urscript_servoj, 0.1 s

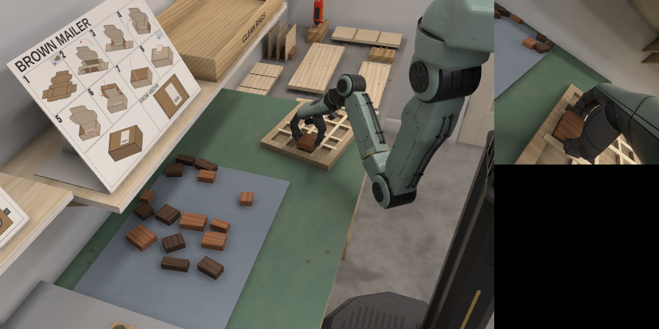R joints 52 6 118 23 -94 -33, 439 -309 63, 0 0 -100, 98 -19 0, 51, tips 19 21 149, 31 91 150, 8 91 150, -14 52 68. Torso joints 621. Base. Camera 122 996 1050, 30 -71 -64, -93 -36 -3
servoj([0.9127, 0.1019, 2.0579, 0.4068, -1.6353, -0.5828])
rq_move(142)
set_thumb([0.019, 0.021, 0.149])
set_index([0.031, 0.091, 0.150])
set_middle([0.008, 0.091, 0.150])
set_ring([-0.014, 0.052, 0.068])
set_torso([0.621])
set_base([0.000, 0.000, 0.0000])

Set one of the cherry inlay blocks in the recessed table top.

servoj([0.9106, 0.1010, 2.0382, 0.4030, -1.6238, -0.5772])
rq_move(174)
set_thumb([0.022, 0.049, 0.142])
set_index([0.030, 0.077, 0.147])
set_middle([0.007, 0.077, 0.146])
set_base([0.000, 0.000, -0.0004])
